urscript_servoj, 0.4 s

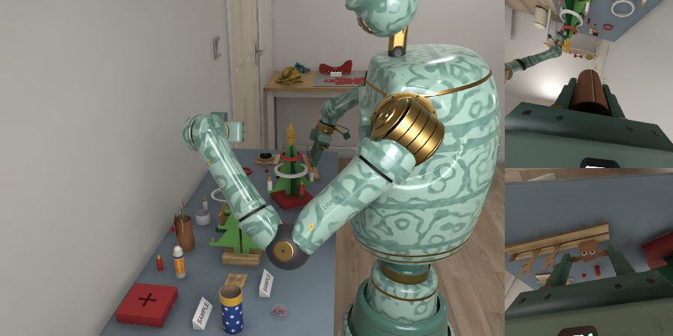R joints 104 112 -131 111 88 -46 4, 283 -535 819, 32 6 -94, -19 98 0, 66. L joints 46 14 -18 108 119 -100 -3, 464 10 1118, 0 -95 -30, 100 0 0, 45. Torso joints 325. Base. Camera 188 1052 1484, 19 -90 -40, -98 -19 -4
servoj([1.8185, 1.9562, -2.2919, 1.9388, 1.5360, -0.8043, 0.0700]) # right
rq_move(101) # right
servoj([0.8037, 0.2436, -0.3122, 1.8886, 2.0768, -1.7510, -0.0580]) # left
rq_move(150) # left
set_torso([0.325])
set_base([0.000, 0.000, 0.0000])

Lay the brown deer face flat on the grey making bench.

servoj([1.7567, 1.7817, -2.0588, 2.0351, 1.6305, -1.0983, 0.4469]) # right
rq_move(107) # right
servoj([0.8048, 0.2437, -0.3121, 1.8911, 2.0767, -1.7517, -0.0548]) # left
rq_move(157) # left
set_base([0.000, 0.000, 0.0002])
